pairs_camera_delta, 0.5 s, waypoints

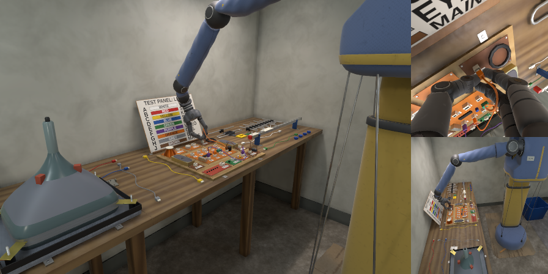R -22 -1 1563, 43 90 11, 89 -44 15, 0, tips 0 -9 174, 15 15 180, -15 0 174. Base. Camera 1232, 0 -96 -29

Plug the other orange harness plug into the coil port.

position x=+0 y=+10 z=+3 grip=+1 thumb thumb_x=+0 thumb_y=+21 thumb_z=-12 index index_x=+0 index_y=-26 index_z=-12 middle middle_x=+0 middle_y=-9 middle_z=-5 | base forward=+0 left=+0 turn_left=+0.0
